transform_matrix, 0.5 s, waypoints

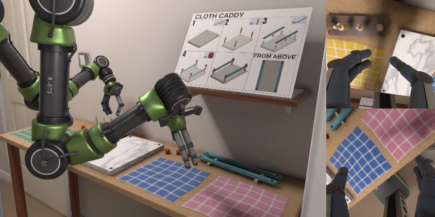R 360 -371 172, 34 -6 -94, -61 -77 -17, 126, tips 0 -75 146, 12 74 147, -12 74 147. L 609 180 147, 0 0 -100, 10 -100 0, 35, tips 0 27 145, 12 -26 146, -12 -26 146. Base. Camera -332 -792 501, 79 56 -24, 58 -81 1
right matrix: 0.716 -0.612 0.336 0.360 -0.632 -0.773 -0.060 -0.371 0.297 -0.169 -0.940 0.172; gripper: 0.126; thumb: 0.000 -0.075 0.146; index: 0.012 0.074 0.147; middle: -0.012 0.074 0.147
left matrix: 0.995 0.098 -0.002 0.609 0.098 -0.995 -0.001 0.180 -0.002 0.000 -1.000 0.147; gripper: 0.035; thumb: 0.000 0.027 0.145; index: 0.012 -0.026 0.146; middle: -0.012 -0.026 0.146
base: 0.000 0.000 0.000

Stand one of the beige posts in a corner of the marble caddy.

right matrix: 0.716 -0.612 0.337 0.359 -0.632 -0.773 -0.061 -0.371 0.297 -0.169 -0.940 0.172
left matrix: 0.995 0.098 -0.002 0.627 0.098 -0.995 0.000 0.184 -0.002 0.000 -1.000 0.142; gripper: 0.025; thumb: 0.000 0.018 0.143; index: 0.012 -0.019 0.145; middle: -0.012 -0.019 0.145
base: 0.000 0.000 0.001
